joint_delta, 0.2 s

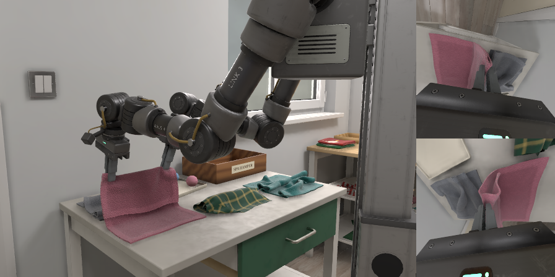R joints 20 4 -42 100 50 -100 -72, 515 -104 151, 30 8 -95, -87 44 -24, 4. L joints 28 -11 -16 78 11 -94 -109, 604 72 151, 21 -12 -97, 87 -44 24, 6. Torso joints 900. Base. Camera 14 900 410, 33 -93 -15, -94 -33 0

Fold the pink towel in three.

R499476542462491514464496 L520494500449498522505501
